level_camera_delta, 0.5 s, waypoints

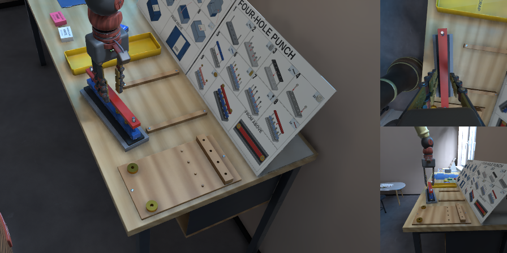R -143 765 775, 0 100 0, 79 0 61, 34. Camera 869, 7 76 65, 100 -9 0

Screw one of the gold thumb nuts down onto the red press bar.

R529471426500466500503
